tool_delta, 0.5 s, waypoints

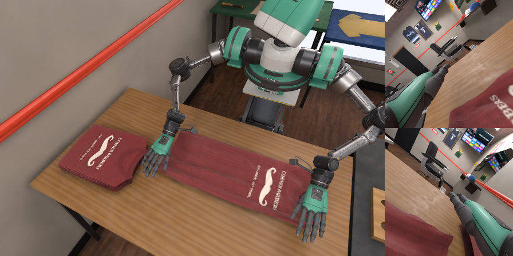R -151 880 582, -15 94 -30, -42 -34 -84, 29, tips 55 104 75, 27 143 97, 4 153 102, -18 145 98, -40 123 85. L 369 879 343, -14 94 -30, 41 33 85, 30, tips 55 -104 75, 27 -144 97, 4 -153 102, -18 -145 98, -40 -123 85. Base. Camera 1746, -2 74 67, 100 3 0

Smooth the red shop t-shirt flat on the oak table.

R504457543488500500500t500500500i500501500m500500500r500500500l500500501 L506544541512500500501t501500500i500501501m500499499r500500500l500500500 B500500500
